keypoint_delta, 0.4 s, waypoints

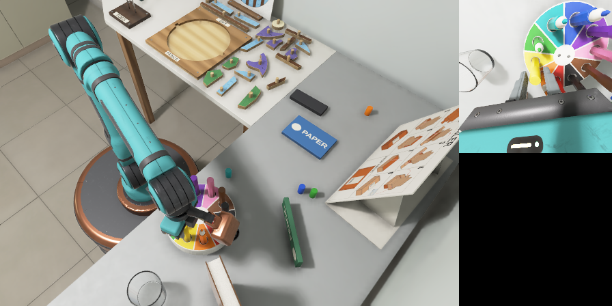R -132 901 341, 0 100 0, 39 0 92, 32. Base. Camera 1027, -1 84 54, 100 1 0

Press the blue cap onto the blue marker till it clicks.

R501491499498499497501499505 B500500500
